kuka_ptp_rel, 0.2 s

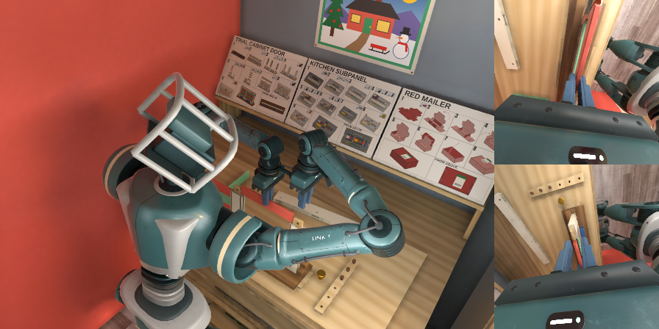R joints 132 58 -102 124 122 -97 -24, 322 -216 366, 0 -1 -100, -100 0 0, 18. L joints 100 3 -85 100 101 -93 8, 337 -75 275, 0 -1 -100, -100 -1 0, 7. Torso joints 431. Base. Camera -462 -621 1154, 62 49 -61, 64 -77 3

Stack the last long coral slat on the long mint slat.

L: PTP_REL {A1 -0.77, A2 -0.05, A3 -0.71, A4 0.30, A5 -0.88, A6 0.64, A7 0.18}
L: GRIP(0.0)
